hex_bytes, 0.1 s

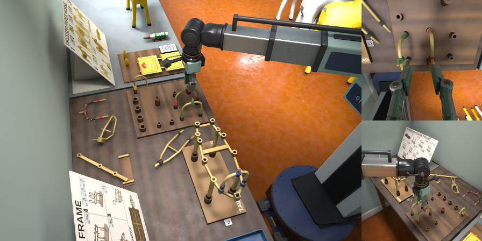R 54 730 758, 0 100 0, -29 0 96, 34. Base. Camera 884, 2 79 62, 100 -3 0

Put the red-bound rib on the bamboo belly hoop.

8058218157FE7F780DA45800800800
